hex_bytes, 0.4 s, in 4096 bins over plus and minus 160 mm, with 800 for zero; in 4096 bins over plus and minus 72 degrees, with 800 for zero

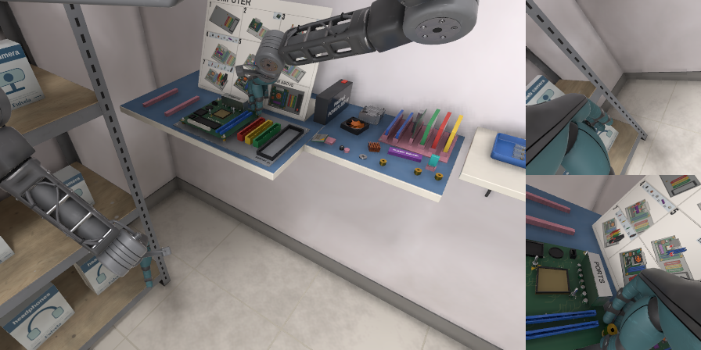R -15 450 844, 1 100 0, -26 0 97, 15, tips 15 32 125, 24 62 126, 6 62 125, -10 40 66. L -306 732 498, 0 100 -1, 34 -1 -94, 96, tips 15 12 123, 21 -106 124, 4 -106 125, -13 -107 122. Camera 1364, 0 64 77, 100 0 0

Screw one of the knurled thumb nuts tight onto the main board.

7F38037FB8067FB908FFF8158CF7AB7EF7A17D58017AB7D38007FF7E3801801800800800800000800800800800800800800800800800800800
